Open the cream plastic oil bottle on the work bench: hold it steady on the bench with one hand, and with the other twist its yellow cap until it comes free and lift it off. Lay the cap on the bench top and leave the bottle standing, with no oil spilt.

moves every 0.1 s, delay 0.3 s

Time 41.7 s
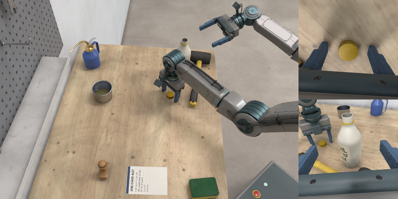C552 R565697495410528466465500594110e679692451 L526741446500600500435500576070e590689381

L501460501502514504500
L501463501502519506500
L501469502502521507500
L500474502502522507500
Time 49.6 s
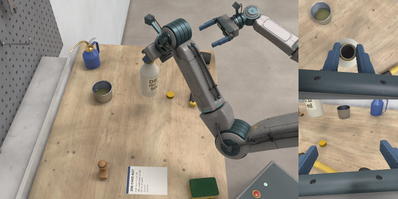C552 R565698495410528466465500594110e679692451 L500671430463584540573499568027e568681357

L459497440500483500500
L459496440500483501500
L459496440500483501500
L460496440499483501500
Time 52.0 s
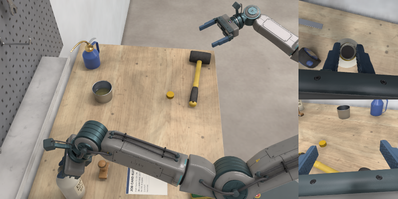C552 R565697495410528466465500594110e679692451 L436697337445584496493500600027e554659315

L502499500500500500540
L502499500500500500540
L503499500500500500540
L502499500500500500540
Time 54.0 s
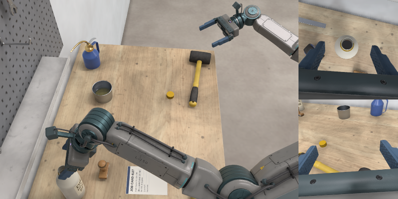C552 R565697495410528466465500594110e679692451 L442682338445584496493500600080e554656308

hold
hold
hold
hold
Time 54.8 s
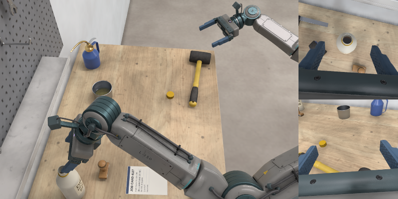C552 R565697495410528466465500594110e679692451 L446673338446584496493500600080e555652303

hold
hold
hold
hold
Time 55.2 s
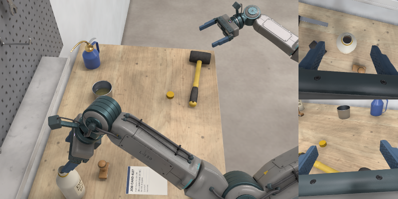C552 R565697495410528466465500594110e679692451 L446673338446584496493500600080e555652303

done
